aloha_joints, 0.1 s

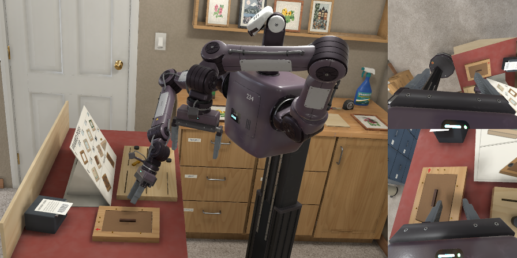R joints 43 67 -88 117 -13 -40 116, 449 -204 71, 56 15 -81, -15 -95 -28, 50. L joints 160 30 -136 111 -70 52 -160, 423 182 470, 0 0 -100, 70 -71 0, 110. Torso joints 874. Base. Camera 985 1108 1020, -47 -78 -41, -88 47 9
[2.798, 0.530, -2.372, 1.942, -1.218, 0.909, -2.785, 1.00, 0.757, 1.174, -1.542, 2.036, -0.227, -0.697, 2.020, 0.45, 0.874, 0.000, 0.000, 0.000]

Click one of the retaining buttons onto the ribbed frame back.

[2.798, 0.530, -2.372, 1.941, -1.219, 0.909, -2.786, 1.00, 0.813, 1.236, -1.524, 2.041, -0.412, -0.573, 1.922, 0.45, 0.874, 0.000, 0.000, 0.000]
